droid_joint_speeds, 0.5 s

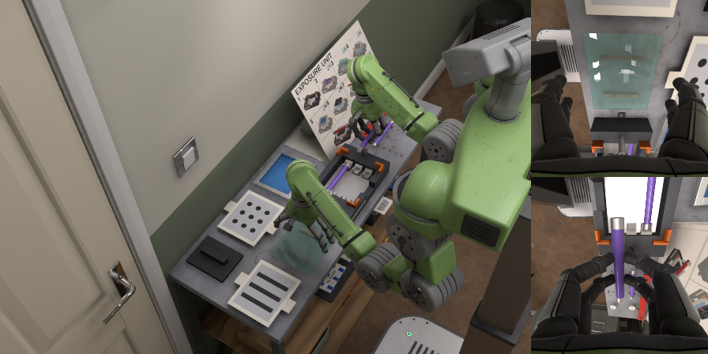R joints 13 -22 87 46 102 165 91, 441 -289 157, -13 -1 -99, 99 0 -13, 8, tips 19 -13 145, 18 12 145, -18 12 145, -18 -12 145. L joints -17 -18 57 73 120 147 -43, 446 89 89, 0 0 -100, 100 0 0, 126, tips 18 82 142, 18 -81 143, -18 -81 143, -18 81 143. Torso joints 789. Base. Camera -134 942 1562, 41 -50 -76, -82 -56 -7

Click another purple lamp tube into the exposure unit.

[-0.44, -0.05, -0.22, 0.06, 0.20, -0.14, 0.60, 1.00, 0.000, 0.000, 0.000, 0.000, 0.000, 0.000, 0.000, 0.000, 0.000, 0.000, 0.000, 0.000, 0.00, 0.00, 0.00, 0.00, 0.00, 0.00, 0.00, 0.00, 0.000, 0.000, 0.000, 0.000, 0.000, 0.000, 0.000, 0.000, 0.000, 0.000, 0.000, 0.000, 0.000, 0.000, 0.000, 0.000]
